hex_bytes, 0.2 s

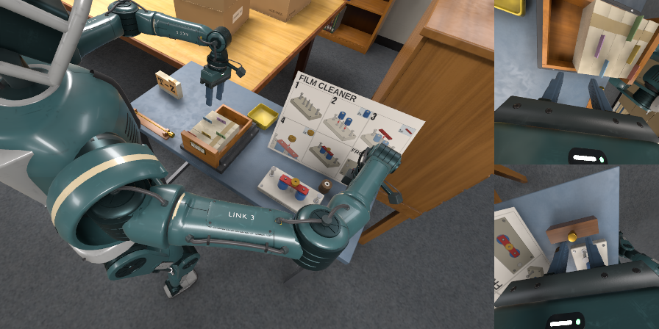R 349 659 320, -1 100 -2, -57 -3 -82, 33. L -76 622 686, -11 98 -18, -55 -21 -81, 48. Base. Camera 771, 6 83 55, 100 -7 0

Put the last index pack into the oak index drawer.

800800800800800800B375B57B181E86780481C909800800800
